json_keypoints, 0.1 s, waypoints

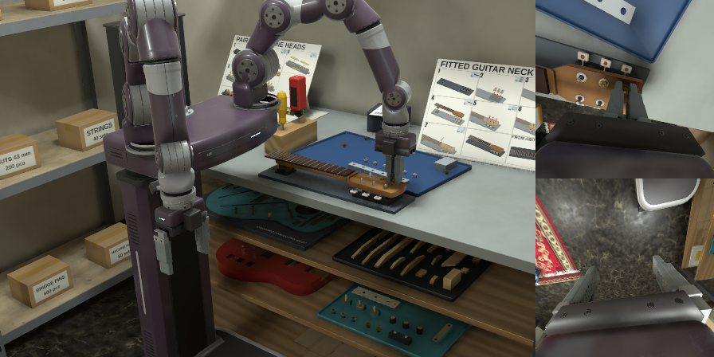R 301 -338 86, 0 0 -100, 0 100 0, 94. L 424 305 67, 0 0 -100, 100 9 0, 12. Base. Camera 1237 -1153 767, -60 70 -39, 77 64 -5
{"right": {"points": [300.9, -337.7, 206.5, 300.7, -394.6, 86.4, 300.7, -280.6, 86.5]}, "left": {"points": [424.2, 305.5, 187.1, 440.1, 306.7, 67.1, 408.7, 303.9, 67.1]}, "base": [0.0, 0.0, 0.000]}

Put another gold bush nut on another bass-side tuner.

{"right": {"points": [300.3, -337.3, 206.7, 300.2, -394.1, 86.7, 300.2, -280.1, 86.8]}, "left": {"points": [424.3, 305.6, 187.7, 436.9, 299.9, 67.7, 411.6, 310.6, 67.7]}, "base": [-0.3, 0.0, 0.000]}
